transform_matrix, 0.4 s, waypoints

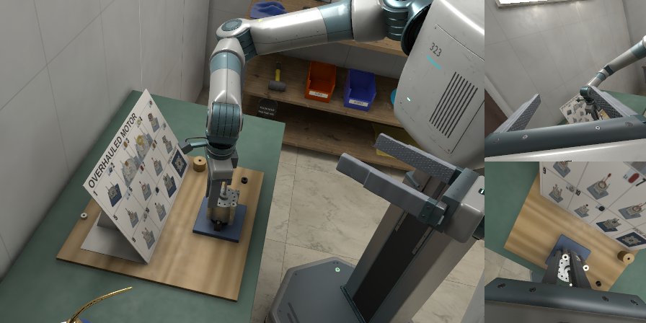R 552 -148 947, 2 -2 -100, -16 -99 1, 23. L 460 189 1391, 48 -87 -7, -85 -45 -27, 128. Base. Camera 840 540 1783, -34 -65 -68, -93 35 13
right matrix: 0.987 -0.159 0.024 0.552 -0.159 -0.987 -0.015 -0.148 0.027 0.011 -1.000 0.947; gripper: 0.023
left matrix: -0.201 -0.853 0.482 0.460 -0.189 -0.449 -0.873 0.189 0.961 -0.267 -0.071 1.391; gripper: 0.128
base: 0.000 0.000 0.000

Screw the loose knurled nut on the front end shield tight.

right matrix: 0.616 0.788 0.000 0.553 0.787 -0.616 -0.009 -0.148 -0.007 0.005 -1.000 0.947
left matrix: -0.202 -0.853 0.482 0.460 -0.189 -0.449 -0.873 0.189 0.961 -0.267 -0.071 1.391
